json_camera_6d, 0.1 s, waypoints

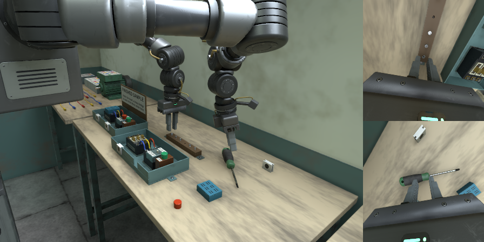R 168 79 809, 22 91 35, 1 36 -93, 28. L -41 26 1015, -3 93 37, -81 20 -56, 18. Camera 1272, 2 -93 -36
{"right": {"position": [0.168, 0.079, 0.809], "rotation": [0.976, -0.204, -0.069, 0.010, 0.360, -0.933], "gripper": 0.028}, "left": {"position": [-0.041, 0.026, 1.015], "rotation": [0.592, 0.310, -0.744, -0.805, 0.199, -0.559], "gripper": 0.018}}

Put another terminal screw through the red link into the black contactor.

{"right": {"position": [0.230, 0.087, 0.807], "rotation": [0.863, -0.097, -0.496, -0.446, 0.315, -0.838], "gripper": 0.028}, "left": {"position": [-0.041, 0.026, 1.015], "rotation": [0.586, 0.307, -0.750, -0.810, 0.206, -0.549], "gripper": 0.018}}
